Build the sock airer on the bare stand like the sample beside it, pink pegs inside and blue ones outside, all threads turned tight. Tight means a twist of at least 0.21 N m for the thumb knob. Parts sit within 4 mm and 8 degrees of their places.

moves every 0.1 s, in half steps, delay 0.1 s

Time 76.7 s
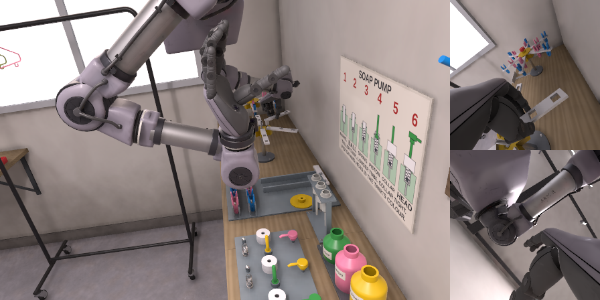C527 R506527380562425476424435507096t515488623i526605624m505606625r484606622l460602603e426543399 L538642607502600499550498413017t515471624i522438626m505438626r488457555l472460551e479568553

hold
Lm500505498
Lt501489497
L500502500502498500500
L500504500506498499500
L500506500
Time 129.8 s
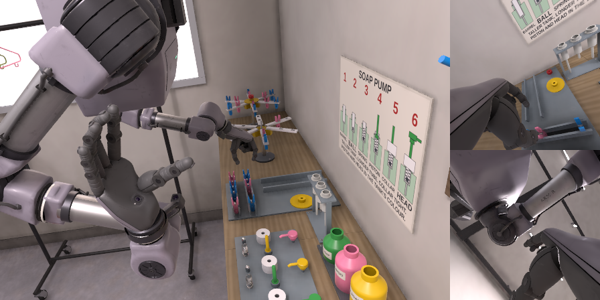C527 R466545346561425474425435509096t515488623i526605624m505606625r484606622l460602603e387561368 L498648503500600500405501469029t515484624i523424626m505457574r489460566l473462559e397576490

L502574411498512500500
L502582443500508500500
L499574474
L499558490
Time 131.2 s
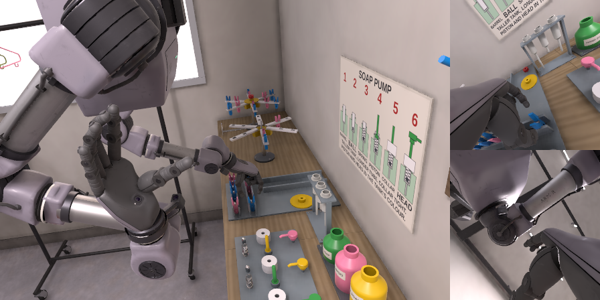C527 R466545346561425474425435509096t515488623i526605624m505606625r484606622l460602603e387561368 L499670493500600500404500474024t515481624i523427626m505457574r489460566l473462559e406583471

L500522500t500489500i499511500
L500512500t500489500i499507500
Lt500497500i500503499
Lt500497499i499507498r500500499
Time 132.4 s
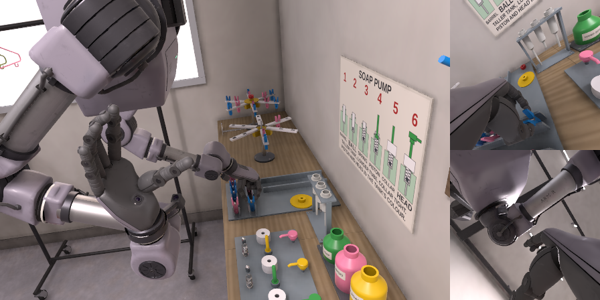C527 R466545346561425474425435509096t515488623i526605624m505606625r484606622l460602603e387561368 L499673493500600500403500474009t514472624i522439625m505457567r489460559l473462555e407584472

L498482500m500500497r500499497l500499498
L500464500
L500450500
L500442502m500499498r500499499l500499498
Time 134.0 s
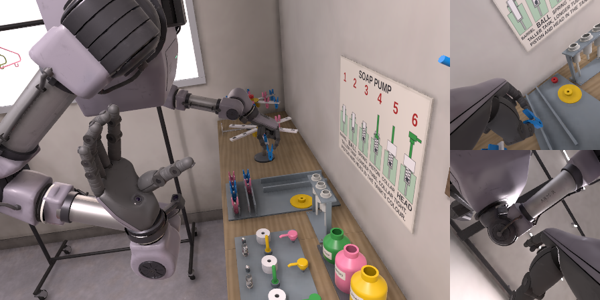C527 R466545346561425474425435509096t515488623i526605624m505606625r484606622l460602603e387561368 L526642535500600500400500500010t514472624i522439625m505456563r488458556l472461551e424569534

L556474588500516500500
L558472588500516500500
L558472586502514500500
L556474588502514500500
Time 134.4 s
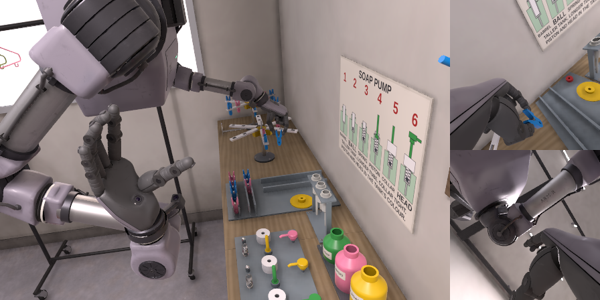C527 R466545346561425474425435509096t515488623i526605624m505606625r484606622l460602603e387561368 L538636553500600500401500511010t514472624i522439625m505456563r488458556l472461551e438561545

L559474590500516500500t504488497m500499500r500499500l500499500
L556474588500516500500
L554474582500514500500
L547480573502512500500
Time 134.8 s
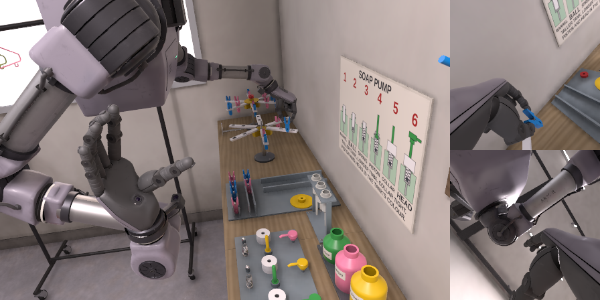C527 R466545346561425474425435509096t515488623i526605624m505606625r484606622l460602603e387561368 L551630574500600500403500523010t516472624i522439625m505455563r488457556l472460551e455561547

L532502549502510500500
L517522524
L505524506
L500512502
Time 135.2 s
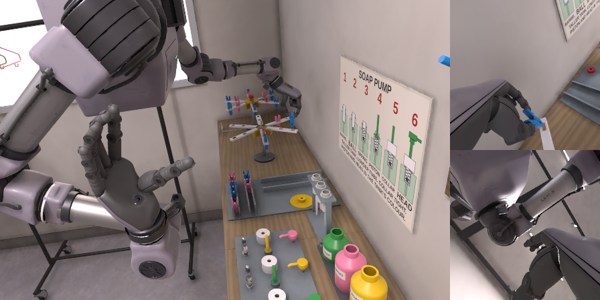C527 R466545346561425474425435509096t515488623i526605624m505606625r484606622l460602603e387561368 L555633578500600500403500526010t516472624i522439625m505455563r488457556l472460551e467564544

hold
hold
L500500500
hold
Lt501488497
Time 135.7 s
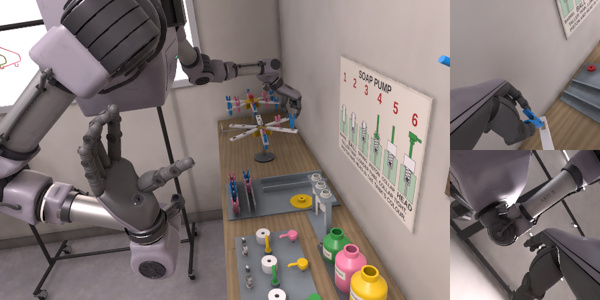C527 R466545346561425474425435509096t515488623i526605624m505606625r484606622l460602603e387561368 L555633579500600501403500526010t516472624i522439625m505455563r488457556l472460551e467564543

hold
hold
L500504500500502500500
L500510498500504500500
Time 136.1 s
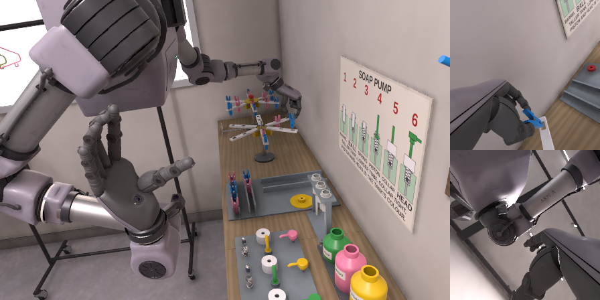C527 R466545346561425474425435509096t515488623i526605624m505606625r484606622l460602603e387561368 L555634579500600501404500527010t514472624i522439625m505455563r488457556l472460551e467564543

L500512498
L500512500
L500512502
L502512500
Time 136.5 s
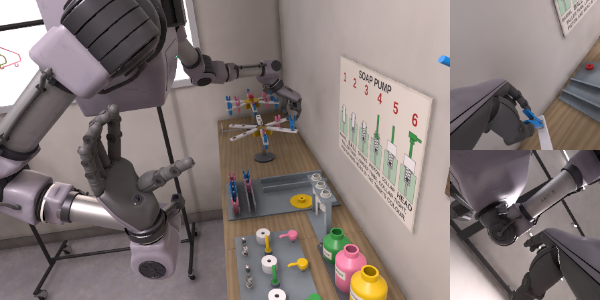C527 R466545346561425474425435509096t515488623i526605624m505606625r484606622l460602603e387561368 L555636579500600501404500528010t514472624i522439625m505455563r488457556l472460551e469565542

L500512500
L500512500
L500512500
L500512500
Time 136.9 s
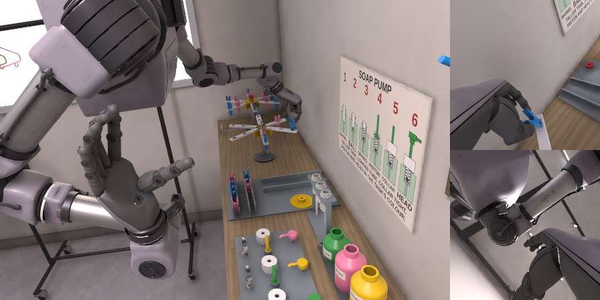C527 R466545346561425474425435509096t515488623i526605624m505606625r484606622l460602603e387561368 L555639578500600501404500528010t514472624i522439625m505455563r488457556l472460551e470566541

L500510500
L500510500
L500512500
L500514500
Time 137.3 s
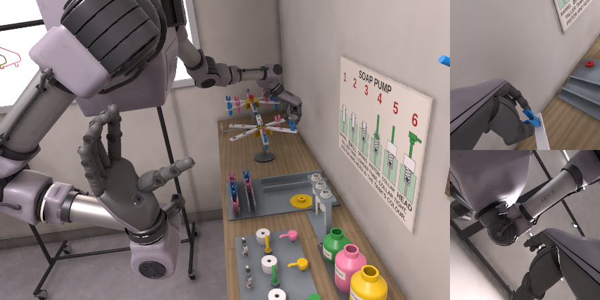C527 R466545346561425474425435509096t515488623i526605624m505606625r484606622l460602603e387561368 L555641578500600501404500528010t514472624i522439625m505455563r488457556l472460551e472567540

L500512500
L500510500
L500510502
L500512500
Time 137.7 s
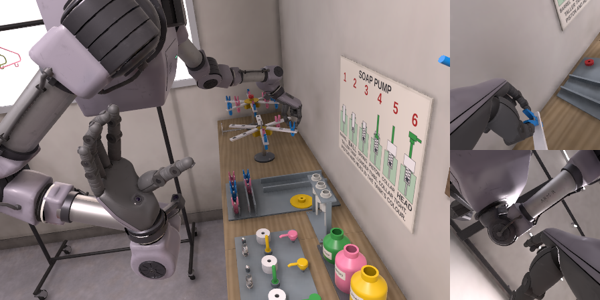C527 R466545346561425474425435509096t515488623i526605624m505606625r484606622l460602603e387561368 L555644579500600501404500528010t514472624i522439625m505455563r488457556l472460551e474568539

L500514500
L498510500t504488497
L500504500
hold
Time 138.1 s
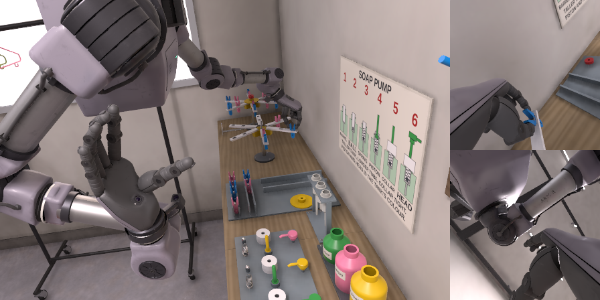C527 R466545346561425474425435509096t515488623i526605624m505606625r484606622l460602603e387561368 L555646579500600501404500528010t515472624i522438625m505455563r488457556l472460551e475568538

hold
hold
Lt501494498i500506498
L500498500t499500500i500501500
Lt500501500i500499500
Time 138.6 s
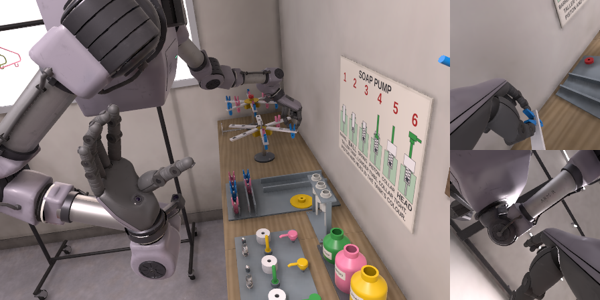C527 R466545346561425474425435509096t515488623i526605624m505606625r484606622l460602603e387561368 L555645578500600501404500528011t515473624i522438625m505455563r488457556l472460551e475568538

hold
L500498500t501501500i500499500
L500494500i500499500
L500478500t500505500i500495500m500500501
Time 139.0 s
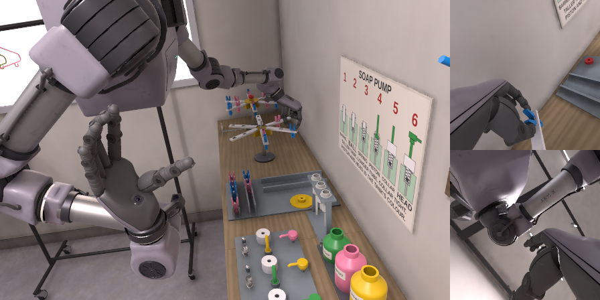C527 R466545346561425474425435509096t515488623i526605624m505606625r484606622l460602603e387561368 L555645578500600501404500528014t516474624i522436626m505455563r488457556l472460551e475568538

L496462496t500508500i501490500m500501505r500502504l500501504
L477454476502496500500t499510500i501489500m500500506r500501505l501503505
L458454452500490500500t500506500i501492500m500500506r500501505l501502506
L441468428498488500500t500503500m500500506r500501505l500501504
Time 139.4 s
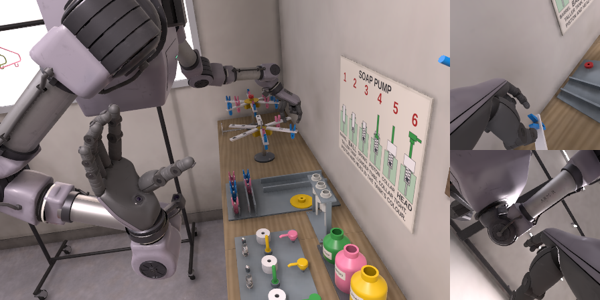C527 R466545346561425474425435509096t515488623i526605624m505606625r484606622l460602603e387561368 L550636574500600502403500524028t515483624i523425626m505455569r488458560l473462556e459565544

L434482415498486500500m500501505r500501505l500500503
L429504408498484500500r500501504l500500502
L427522408498484500500m500501502
L429530411498486498500
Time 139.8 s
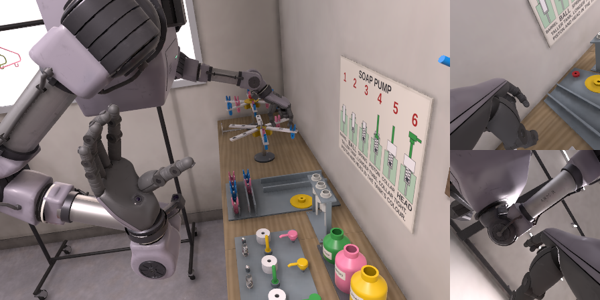C527 R466545346561425474425435509096t515488623i526605624m505606625r484606622l460602603e387561368 L536636556499600502401499514029t515484624i523424626m505456574r489459566l473462559e438557548

L432532413498486498500
L430534413498484498500
L430534413498484500500
L430534413498484500500
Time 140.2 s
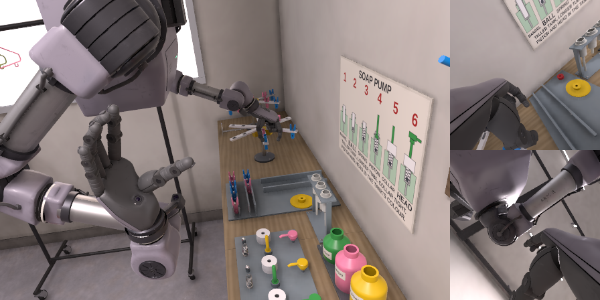C527 R466545346561425474425435509096t515488623i526605624m505606625r484606622l460602603e387561368 L521643538500600501400500503029t515484624i523424626m505457574r489460566l473462559e422563539

L432532417498484500500
L430532417500484500500
L430534415500486500500
L430534413500486500500
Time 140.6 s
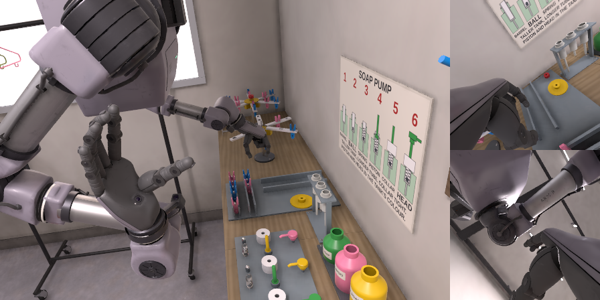C527 R466545346561425474425435509096t515488623i526605624m505606625r484606622l460602603e387561368 L507649520500600501400500491029t515484624i523424626m505457574r489460566l473462559e407572517

L432534417498484500500
L430534417498484500500
L430534415500486500500
L432536419500486500500
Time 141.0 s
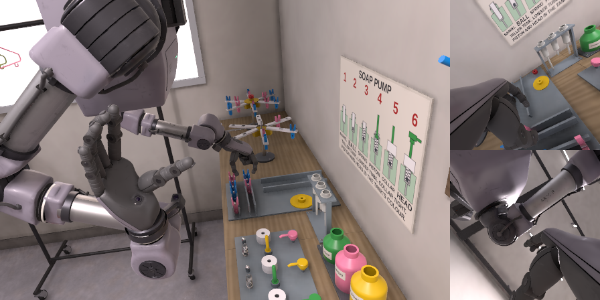C527 R466545346561425474425435509096t515488623i526605624m505606625r484606622l460602603e387561368 L492656503500600501402501481029t515484624i523424626m505457574r489460566l473462559e396574487

L439538426498486500500
L458542450
L481544476500496500500
L498532496
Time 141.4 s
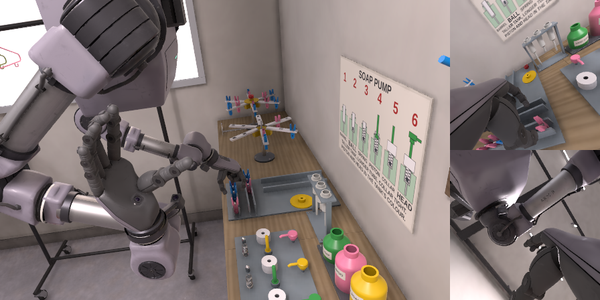C527 R466545346561425474425435509096t515488623i526605624m505606625r484606622l460602603e387561368 L483666492500600501404500474029t515484624i523424626m505457574r489460566l473462559e394573471

hold
L500504502
hold
hold
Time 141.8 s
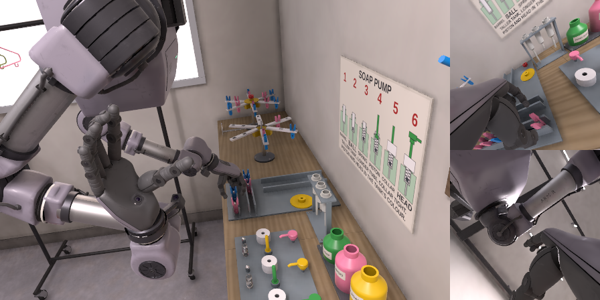C527 R466545346561425474425435509096t515488623i526605624m505606625r484606622l460602603e387561368 L483667492500600500404500474029t515484624i523424626m505457574r489460566l473462559e394574471

hold
L500518502t500497500i500503500
L500534502500502500500t500493500i500507500
L500536502t500490500i499510500
L500524500t500489500i499511500
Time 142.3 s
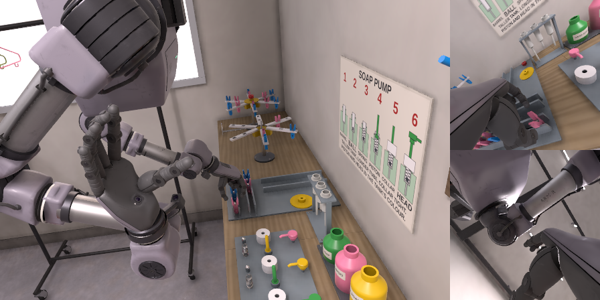C527 R466545346561425474425435509096t515488623i526605624m505606625r484606622l460602603e387561368 L484671492500600500403500474022t515480624i523428626m505457574r489460566l473462559e397576472

L498512500t500490500i500505500
Lt500495500i500505500
Lt500501500
Lt500498499i499508498m500500499r500500499
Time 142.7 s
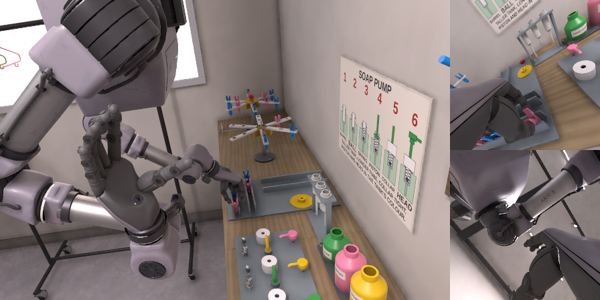C527 R466545346561425474425435509096t515488623i526605624m505606625r484606622l460602603e387561368 L483673492500600500403500474011t515472625i522436626m505457574r489460566l473462559e397577473

Lt501492497i499512496m500500497r500500497l500500497
Lt501488496i499513495
Lt501488497i499511496m500500497r500500497
Lt502488497i499512496m500500497r500500497l500500498
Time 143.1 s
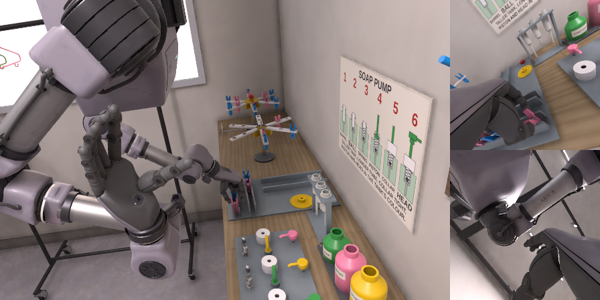C527 R466545346561425474425435509096t515488623i526605624m505606625r484606622l460602603e387561368 L484673492500600500403500474009t514471624i522438625m505457571r489459563l473462556e397577473

L500500500m500500497l500500498
Li499513496m500500497r500500497l500500498
L500498500
L500482500m500500497r500499497l500499498
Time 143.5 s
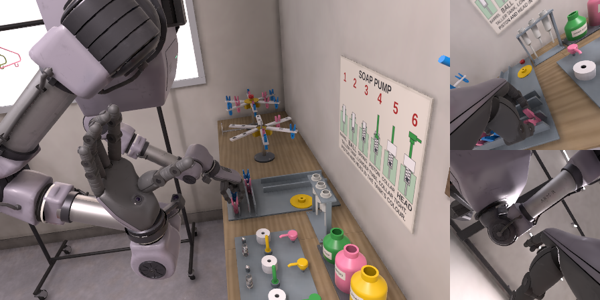C527 R466545346561425474425435509096t515488623i526605624m505606625r484606622l460602603e387561368 L484673492500600500403500474009t515471624i522438625m505457567r488459559l473462554e397577473

L500462500
L498448498m500500497r500499498l500499498
L500440500
L500424502
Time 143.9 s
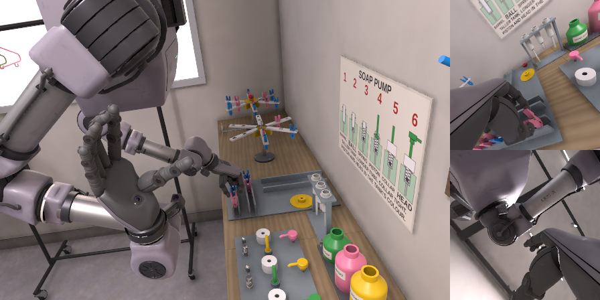C527 R466545346561425474425435509096t515488623i526605624m505606625r484606622l460602603e387561368 L483663492500600500403500474009t514471624i522438625m505457564r488458557l473461552e393573471

L503414510500496500500m500499499r500499499l500499499
L510420535500488500500
L519436564500478502500
L526456588500470502500
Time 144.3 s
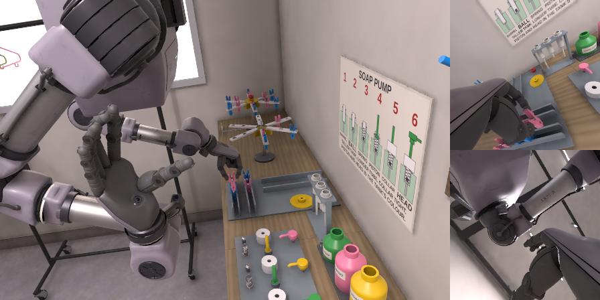C527 R466545346561425474425435509096t515488623i526605624m505606625r484606622l460602603e387561368 L486646502500600500407500464010t514471624i522438625m505456563r488457556l472460551e389568478

L530472599500464500500
L530480605500464500500
L530482605502464500500
L530482605502462500500
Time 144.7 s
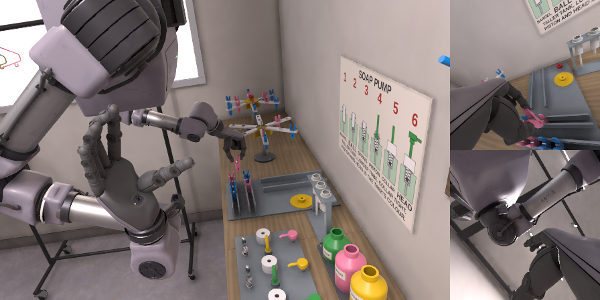C527 R466545346561425474425435509096t515488623i526605624m505606625r484606622l460602603e387561368 L491642520499600499417499444009t514471624i522438625m505456563r488457556l472460551e394566507

L530482605502462500500
L530482605502464500500
L532482607502462500500
L530482605502462502500
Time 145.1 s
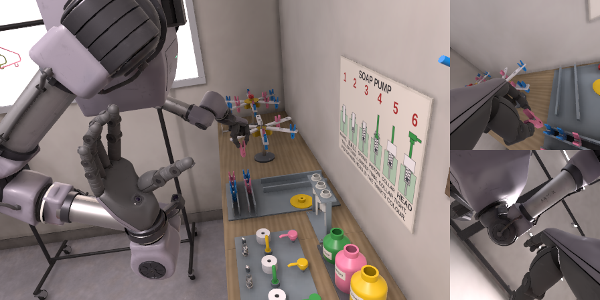C527 R466545346561425474425435509096t515488623i526605624m505606625r484606622l460602603e387561368 L498638542500600499435499424009t514471624i522438625m505456563r488457556l472460551e406557533

L530480607502462502500
L530480605502464500500
L530480607500464500500
L528480603500464502500
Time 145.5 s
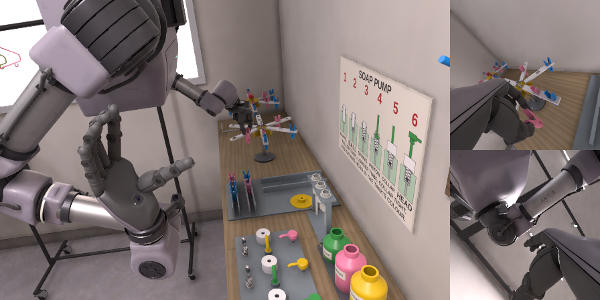C527 R466545346561425474425435509096t515488623i526605624m505606625r484606622l460602603e387561368 L504634564500600499457499410009t514471624i522438625m505456563r488457556l472460551e423544551

L530480605502464502500
L530480605502462500500
L528480603502464500500
L528480605502464502500
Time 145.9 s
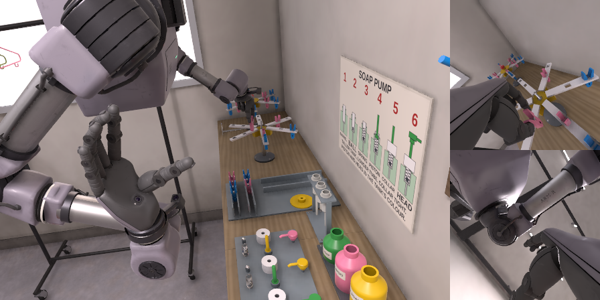C527 R466545346561425474425435509096t515488623i526605624m505606625r484606622l460602603e387561368 L510630586499600500483500402009t514471624i522438625m505456563r488457556l472460551e434541555

L528484603500464502500
L530492603500462500500
L530498605502464500500
L530504599502466500500t504488497m500499499l500499500
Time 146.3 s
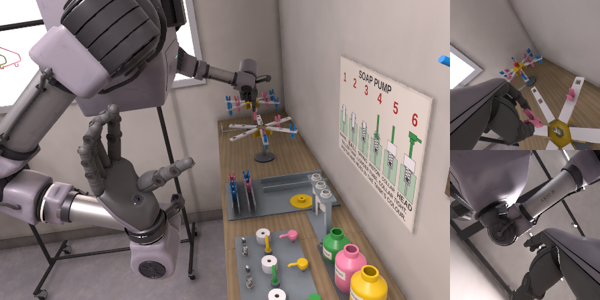C527 R466545346561425474425435509096t515488623i526605624m505606625r484606622l460602603e387561368 L516627608499600499509499400009t514471624i522438625m505456563r488457556l472460551e446558549

L524512586502470502500
L517526556502478502500
L511536523502490502500
L505530506
